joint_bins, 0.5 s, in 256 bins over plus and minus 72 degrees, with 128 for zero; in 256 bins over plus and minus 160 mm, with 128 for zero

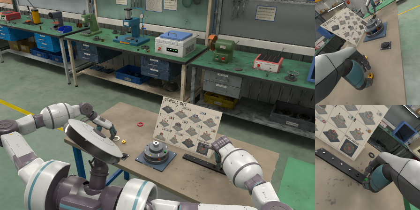R joints -11 96 49 120 66 -66 53, 665 -469 64, 0 0 -100, 98 -21 0, 18, tips 21 39 154, 34 77 154, 9 77 154. L joints 135 65 -102 102 117 -56 -40, 722 274 44, 0 0 -100, -35 94 0, 31, tips 21 -32 153, 34 -83 154, 9 -84 155. Torso joints 305. Base. Camera -525 -457 1104, 83 25 -50, 29 -96 0

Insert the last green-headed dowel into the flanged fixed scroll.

128 128 127 128 127 129 129 29 128 132 127 128 126 128 128 126 128 128 128 128 128 128 128 128 66 128 128 128 128 128 128 128 128 128 128 128 128 128
